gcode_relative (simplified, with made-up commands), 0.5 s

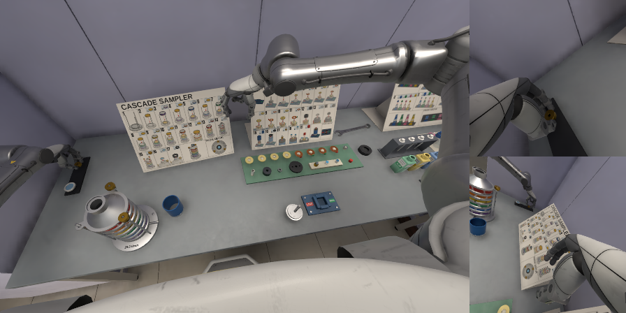R 601 -99 1072, 0 0 -100, 51 86 0, 57, tips 13 14 134, 25 88 136, 7 88 135, -11 44 71. L 661 611 836, 0 0 -100, -100 0 0, 15, tips 16 -35 133, 26 -68 135, 6 -66 135, -11 -44 68. Base. Camera 129 -10 1484, 58 -9 -81, -16 -99 0

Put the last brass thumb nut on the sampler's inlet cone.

T1 G91 G1 X0.0 Y0.0 Z0.0 A0.0 B0.0 C0.0 S57.3
T2 G91 G1 X10.0 Y-21.0 Z101.6 A-0.1 B0.0 C4.1 S0.7
T2 M100 (thumb) -0.4 2.5 1.5
T2 M100 (index) 0.1 -0.9 0.3
T2 M100 (middle) 0.0 -0.9 0.1
T2 M100 (ring) 0.0 -1.2 -4.8
